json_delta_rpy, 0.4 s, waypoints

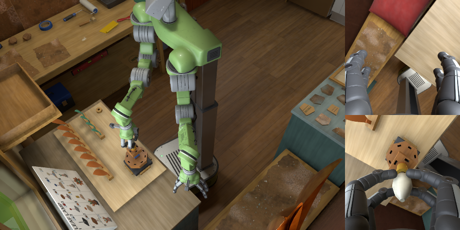R 383 185 245, 0 0 -100, -66 -75 0, 13, tips 18 -16 131, 18 14 131, -18 14 131, -18 -13 131. L 236 535 189, 8 18 -98, 77 -64 -5, 126, tips 18 74 147, 18 -74 147, -18 -74 147, -18 74 147. Base. Camera 502 1039 1540, -23 -56 -80, -88 46 -6

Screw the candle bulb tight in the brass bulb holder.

{"right": {"position": {"x": 0.4, "y": 0.0, "z": -0.3}, "rotation": {"roll": -0.1, "pitch": -0.2, "yaw": -49.9}, "grip": 0.00, "thumb": {"thumb_x": 0.0, "thumb_y": 4.0, "thumb_z": -3.0}, "index": {"index_x": 0.0, "index_y": -7.6, "index_z": -4.8}, "middle": {"middle_x": 0.0, "middle_y": -6.4, "middle_z": -4.8}, "ring": {"ring_x": 0.0, "ring_y": 6.5, "ring_z": -4.8}}, "left": {"position": {"x": 0.1, "y": -0.1, "z": 0.0}, "rotation": {"roll": -0.1, "pitch": 0.0, "yaw": 0.0}}}
